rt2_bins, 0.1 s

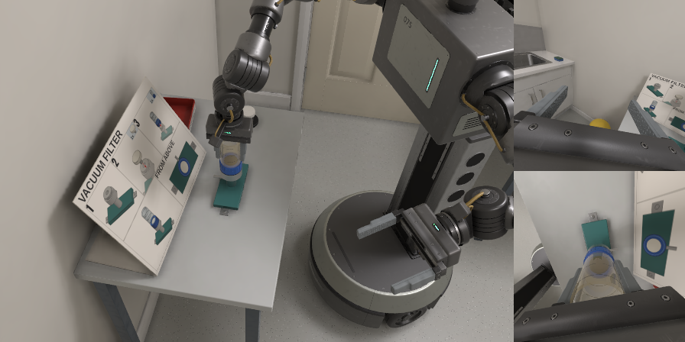R 603 -32 136, 0 0 -100, 89 -45 0, 54. L 486 475 364, 98 2 -18, 1 -100 -7, 110. Base. Camera 846 815 1133, -22 -60 -77, -94 33 2

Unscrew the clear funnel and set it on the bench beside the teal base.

0 128 128 128 128 128 171 153 128 128 128 128 128 128 0 128 128 128
